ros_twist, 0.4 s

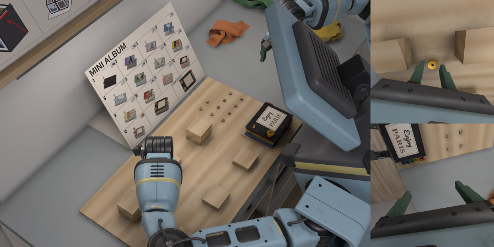R 431 -280 155, 0 -1 -100, 100 0 0, 110. L 499 281 37, 0 2 -100, -35 -94 -2, 37. Base. Camera 15 846 1224, 37 -53 -76, -82 -58 0

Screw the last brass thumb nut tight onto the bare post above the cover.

right_twist: {linear: {x: 0.000, y: 0.000, z: 0.000}, angular: {x: 0.00, y: 0.00, z: 0.00}}
right_gripper: {position: 0.110}
left_twist: {linear: {x: 0.001, y: -0.001, z: -0.030}, angular: {x: 0.00, y: 0.00, z: 0.00}}
left_gripper: {position: 0.037}
cmd_vel: {linear: {x: 0.000, y: 0.000}, angular: {z: 0.000}}
